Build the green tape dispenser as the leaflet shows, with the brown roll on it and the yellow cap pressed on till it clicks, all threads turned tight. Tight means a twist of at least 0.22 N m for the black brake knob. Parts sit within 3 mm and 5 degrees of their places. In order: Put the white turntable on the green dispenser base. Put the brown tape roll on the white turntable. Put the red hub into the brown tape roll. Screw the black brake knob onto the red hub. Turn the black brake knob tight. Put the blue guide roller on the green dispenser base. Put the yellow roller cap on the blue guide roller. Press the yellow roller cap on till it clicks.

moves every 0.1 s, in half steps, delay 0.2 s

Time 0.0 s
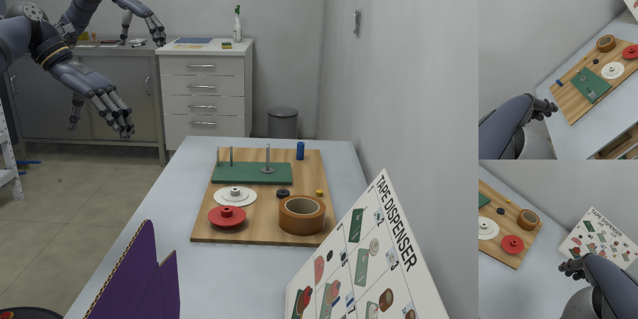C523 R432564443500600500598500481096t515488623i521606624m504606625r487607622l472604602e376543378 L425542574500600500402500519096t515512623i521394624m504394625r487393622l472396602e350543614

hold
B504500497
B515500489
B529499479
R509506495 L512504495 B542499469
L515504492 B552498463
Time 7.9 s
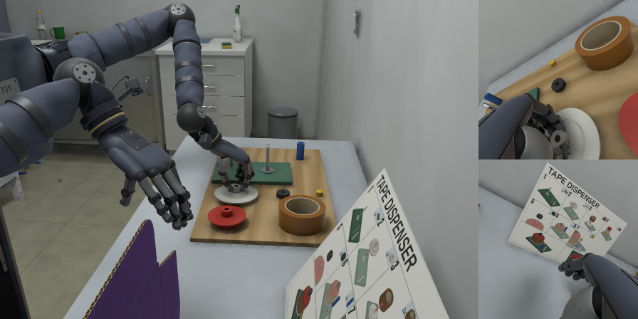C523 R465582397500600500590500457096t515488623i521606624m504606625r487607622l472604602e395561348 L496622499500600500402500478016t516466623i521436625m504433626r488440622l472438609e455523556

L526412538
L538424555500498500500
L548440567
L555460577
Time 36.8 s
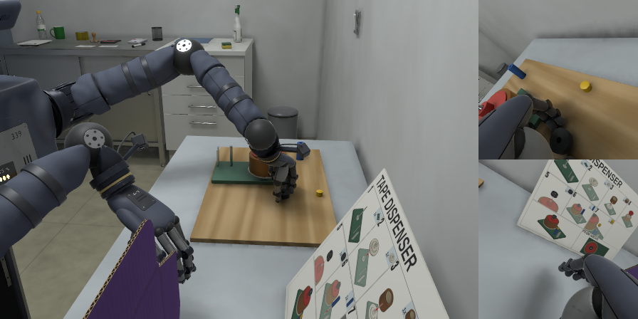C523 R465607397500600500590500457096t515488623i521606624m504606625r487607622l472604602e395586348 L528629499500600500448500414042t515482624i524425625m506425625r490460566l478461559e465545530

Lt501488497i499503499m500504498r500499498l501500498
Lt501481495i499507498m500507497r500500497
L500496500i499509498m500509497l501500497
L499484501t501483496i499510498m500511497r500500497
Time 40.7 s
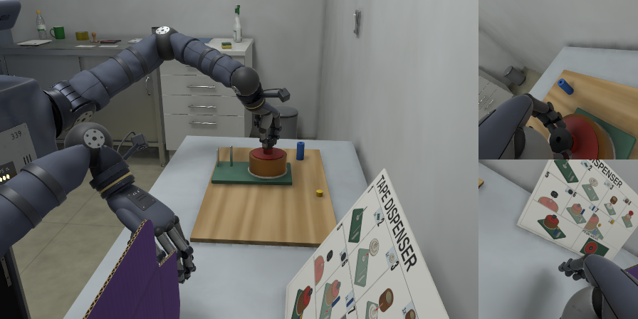C523 R465607397500600500590500457096t515488623i521606624m504606625r487607622l472604602e395586348 L519606532500600500444500417027t515474624i523432625m506431625r490457556l478459551e446541563

L500500500499608499500
L501500499501602499500
L501502499501596499500
L500502500500594500500
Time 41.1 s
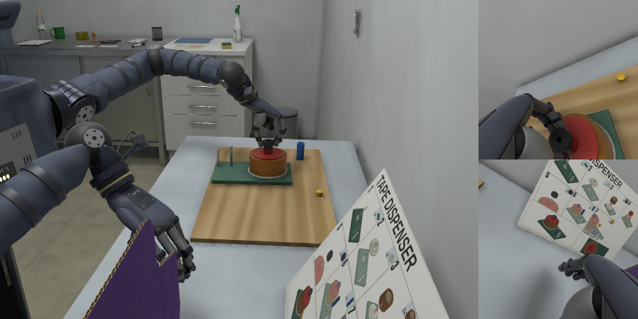C523 R465607397500600500590500457096t515488623i521606624m504606625r487607622l472604602e395586348 L519606532499600500401499489027t515475624i523432625m506432625r490457556l478459551e432561581

L500502500500592500500
L500502500500590500500t499481495
L501502501500590500500
L501502501500588500500e530452476
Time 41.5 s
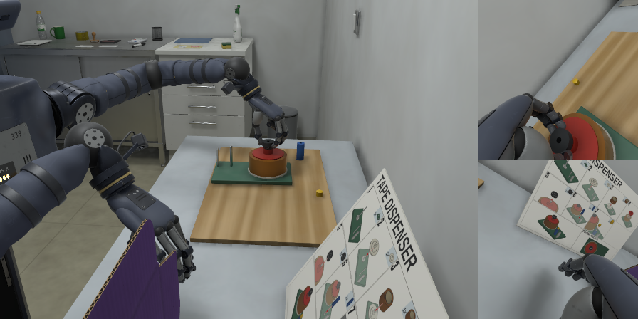C523 R465607397500600500590500457096t515488623i521606624m504606625r487607622l472604602e395586348 L519606532500600500412499547027t515475624i523433625m506432625r490457556l478459551e430568583

L501502501500590500500
L503502500500592500500
L503500500500598500500
L503500500500604500500
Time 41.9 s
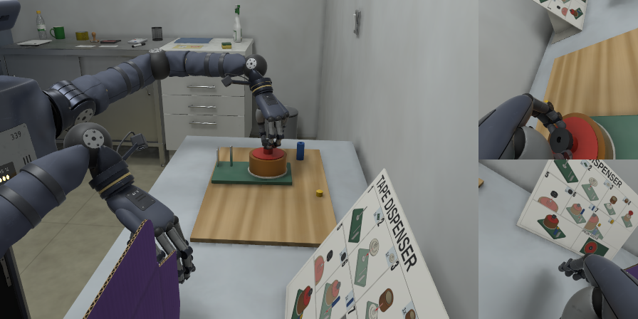C523 R465607397500600500590500457096t515488623i521606624m504606625r487607622l472604602e395586348 L519606533500600501460500591027t515475624i523432625m506432625r490457556l478459551e435559579

L503502497500608500500t499491498i500505499m500505499
L503502497501610501500t500501500i500501500m500501500
L502500496500562503500t500502500i500499500m500499500
L500502497500476503500t499504500i499499500m500498500
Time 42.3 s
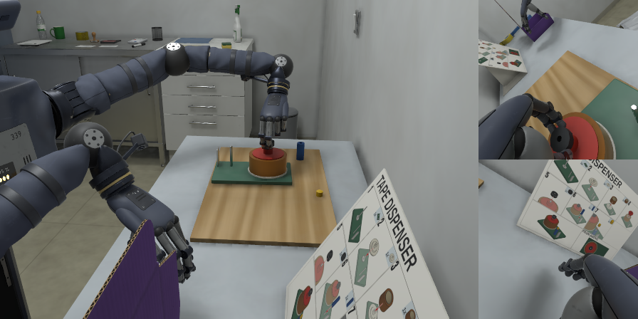C523 R465607397500600500590500457096t515488623i521606624m504606625r487607622l472604602e395586348 L519606533501600500534500594028t516474624i524431625m506431625r490457556l478459551e451553562

L497502503501414501500t499503500i499497500m500495500
L494500505501392501500t499503500
L496500501501394501500t500503500i500498500r500501501l500501501
L499500496500402500500i500499500m500499500r500501502
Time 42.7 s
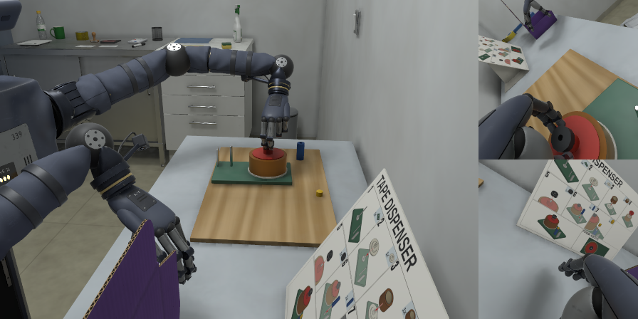C523 R465606397500600500590500457096t515488623i521606624m504606625r487607622l472604602e395586348 L519606533500600500501500600036t515479624i523428625m506428625r490457556l478459551e447553568

L500500494500408500500t500501500m500499500
L499500499500410500500i500499500r500500504l501502503
L499500499500412500500r500501503l501501505
L500500497499412499500r500503504l501501504
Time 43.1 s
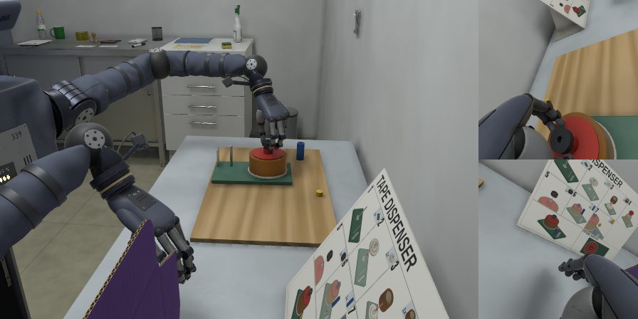C523 R465607397500600500590500457096t515488623i521606624m504606625r487607622l472604602e395586348 L519607533499600501436499577039t515481624i523427625m506426625r490458558l478460552e433561581

L501500499501412499500i500499500r500502504
L500500500501412499500m501499500l500500502
L500498500500408500500r500500502e512460489
L500498500500406500500r500500502l500500502
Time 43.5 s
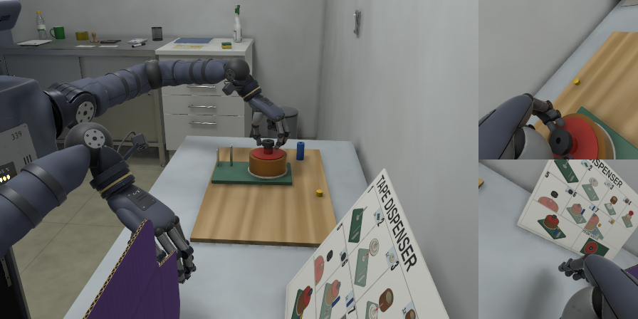C523 R465607397500600500590500457096t515488623i521606624m504606625r487607622l472604602e395586348 L519607532500600500405500530040t515481624i523426625m506426625r490461563l479461556e430568583

L500500500501402501500
L500500500500398500500l501500502
L501500499500394500500r500499501
L501500499500392500500e565430408
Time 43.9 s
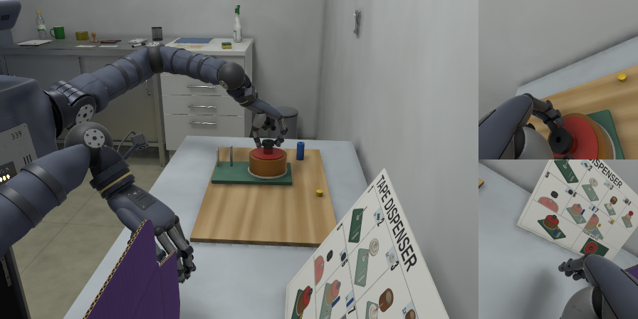C523 R465607397500600500590500457096t515488623i521606624m504606625r487607622l472604602e395586348 L519606533500600500408500461040t515481624i523426625m507425625r490461565l478461558e434554578

L501500499500390500500
L500500500500390500500
L500500500500390500500
L500500500500392500500
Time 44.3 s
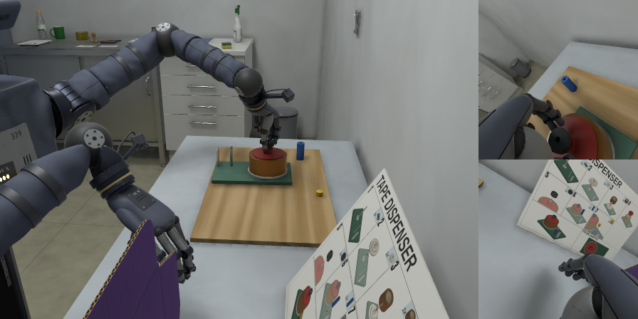C523 R465607397500600500590500457096t515488623i521606624m504606625r487607622l472604602e395586348 L519607532500600500465500406040t515481624i523426625m507425625r490460566l479461560e447538560

L500500500500392500500
L500500500499392501500t500498500i500501500m500502500e543524428
L500500500499392501500t500495500i500505500m500505500
L500498500500392500500e535540443
